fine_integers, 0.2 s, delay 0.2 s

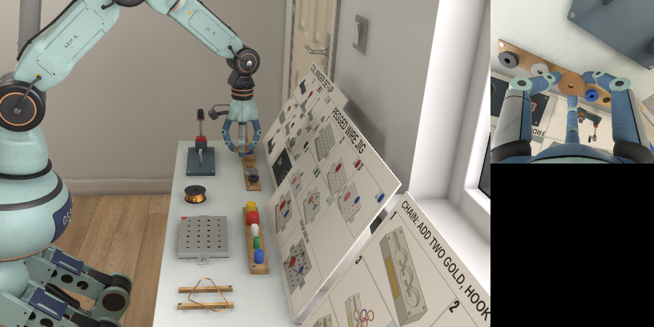R 498 139 822, 0 0 -100, 4 100 0, 36, tips 0 -27 146, 23 13 145, -22 13 145. Base. Camera 423 -1189 1357, 6 91 -40, 100 -6 2
49819,13904,82173,649,31385,14,3646,0,-2712,14551,2262,1315,14535,-2183,1300,14521,0,0,0

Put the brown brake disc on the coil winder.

40853,13226,85249,-4570,31096,-37,2185,0,-1679,14160,948,519,13945,-999,527,13946,1,17,0
